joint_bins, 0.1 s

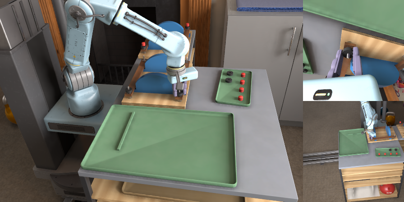R joints 48 27 48 107 -41 66 -126, 506 -95 60, 0 0 -100, -88 -47 0, 25. Torso joints 239. Base. Camera 638 -971 654, -21 79 -58, 98 21 -6

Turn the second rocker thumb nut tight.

120 125 119 128 134 126 165 0 128 128 128 128
